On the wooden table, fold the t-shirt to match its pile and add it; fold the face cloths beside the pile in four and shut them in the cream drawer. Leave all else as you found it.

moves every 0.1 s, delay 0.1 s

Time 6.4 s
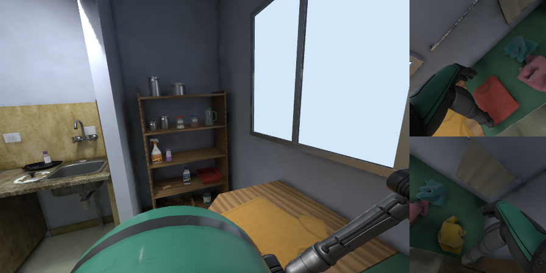C513 R644588213500600500598500519096t515488623i521606624m504606625r487607622l472604602e572591161 L615592310500600500402500481096t515512623i521394624m504394625r487393622l472396602e529600314 E579512

E392583
E375597
E373598
L500499500 E388587
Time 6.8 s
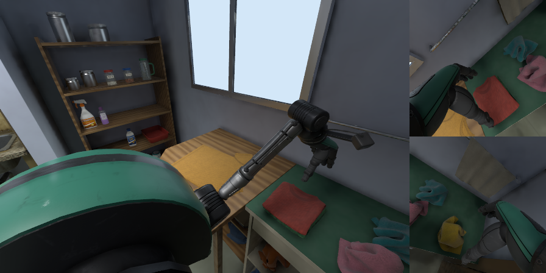C531 R637579269500600500583500555096t515488623i521606624m504606625r487607622l472604602e591582194 L573583347500600500417500445096t515512623i521394624m504394625r487393622l472396602e492591318 E556530

E418564
hold
hold
hold
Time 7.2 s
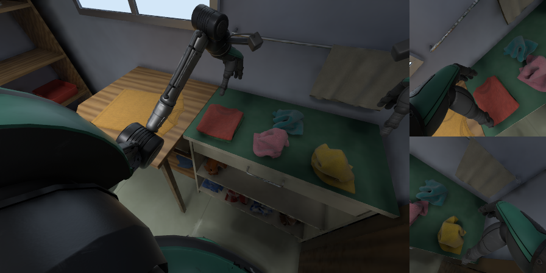C550 R609570322500600500555500584096t515488623i521606624m504606625r487607622l472604602e596574234 L519575368500600500445500416096t515512623i521394624m504394625r487393622l472396602e456582309 E533548

hold
hold
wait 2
B500502501
B498508504
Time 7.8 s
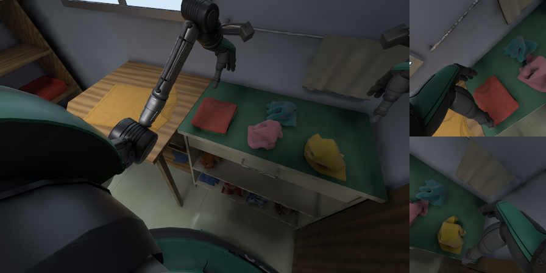C551 R606570325500600500553500585096t515488623i521606624m504606625r487607622l472604602e595573237 L516574369500600500447500415096t515512623i521394624m504394625r487393622l472396602e454582309 E532549

B494517508
B491527513
B489536517
B487541519
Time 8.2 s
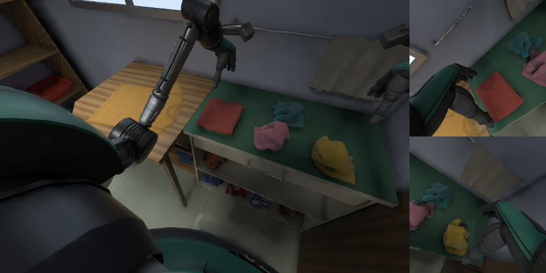C551 R606570325500600500553500585096t515488623i521606624m504606625r487607622l472604602e594573237 L515574369500600500447500415096t515512623i521394624m504394625r487393622l472396602e452582309 E532549

B486543520
B486543520
B487540519
B489534517
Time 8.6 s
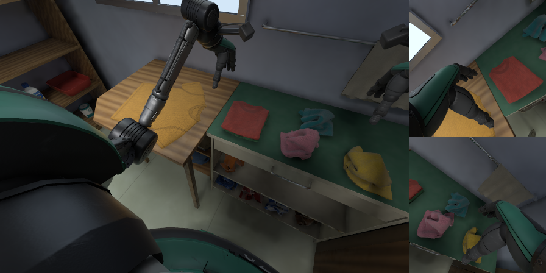C552 R606570325500600500553500585096t515488623i521606624m504606625r487607622l472604602e596573236 L516574369500600500447500415096t515512623i521394624m504394625r487393622l472396602e454582308 E532549

B492527513
B495518508
hold
B500504501
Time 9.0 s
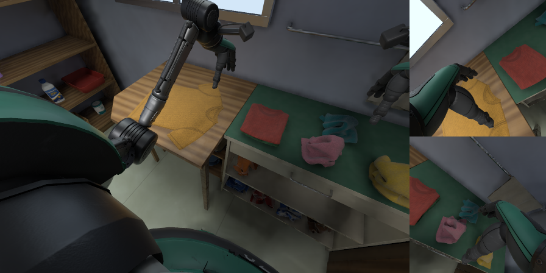C552 R607570325501600500553500585096t515488623i521606624m504606625r487607622l472604602e597573236 L516574369501600500447500415096t515512623i521394624m504394625r487393622l472396602e455582308 E532549

B500509500
B500515500
B500521500
B500528500
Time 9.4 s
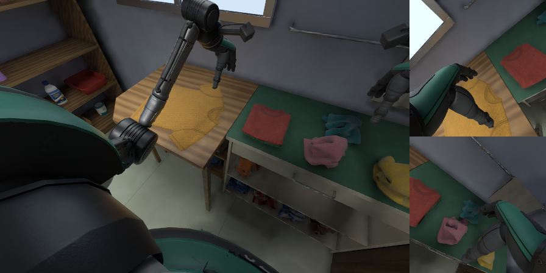C551 R606570325500600500553500585096t515488623i521606624m504606625r487607622l472604602e594573237 L515574369500600500447500415096t515512623i521394624m504394625r487393622l472396602e452582309 E532549

B500533499
B500537499
B500542500
B500547500
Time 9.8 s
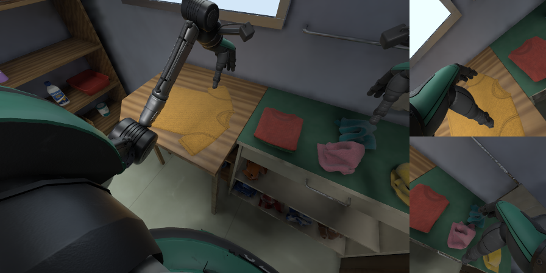C551 R606570325500600500553500585096t515488623i521606624m504606625r487607622l472604602e595573237 L516574369500600500447500415096t515512623i521394624m504394625r487393622l472396602e453582309 E532549

B500550499
B500554499
B500557500
B500559500
